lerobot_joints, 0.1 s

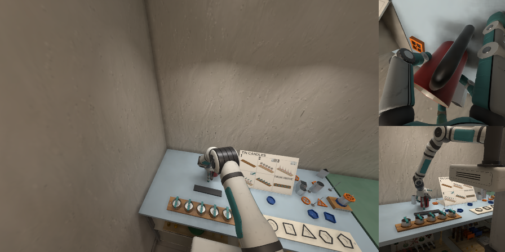R joints -22 71 77 -67 35 33, 722 120 909, 42 -40 -81, 69 72 0, 78, tips 0 -47 146, 110 -36 132, 27 38 146, -28 39 146, -109 -35 132. Torso joints 893. Base. Camera 30 205 1854, 79 15 -59, 19 -98 0
{"j1.pos": -21.6, "j2.pos": 71.1, "j3.pos": 76.8, "j4.pos": -67.4, "j5.pos": 35.0, "j6.pos": 33.4, "grip.pos": 49, "thumb_x.pos": 0.0, "thumb_y.pos": -46.5, "thumb_z.pos": 146.3, "index_x.pos": 109.9, "index_y.pos": -35.9, "index_z.pos": 131.9, "middle_x.pos": 26.8, "middle_y.pos": 37.9, "middle_z.pos": 146.2, "ring_x.pos": -28.0, "ring_y.pos": 39.1, "ring_z.pos": 146.4, "little_x.pos": -109.4, "little_y.pos": -35.2, "little_z.pos": 132.2, "t1.pos": 892.6, "forward.pos": 0.0, "left.pos": 0.0, "turn_left.pos": 0.0}

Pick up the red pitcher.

{"j1.pos": -21.7, "j2.pos": 71.1, "j3.pos": 76.7, "j4.pos": -67.3, "j5.pos": 35.1, "j6.pos": 33.3, "grip.pos": 40, "thumb_x.pos": 0.0, "thumb_y.pos": -19.5, "thumb_z.pos": 137.3, "index_x.pos": 102.9, "index_y.pos": -33.9, "index_z.pos": 137.9, "middle_x.pos": 13.8, "middle_y.pos": 18.9, "middle_z.pos": 140.2, "ring_x.pos": -14.0, "ring_y.pos": 18.1, "ring_z.pos": 139.4, "little_x.pos": -103.4, "little_y.pos": -33.2, "little_z.pos": 137.2, "t1.pos": 892.7, "forward.pos": -0.1, "left.pos": 0.0, "turn_left.pos": 0.0}
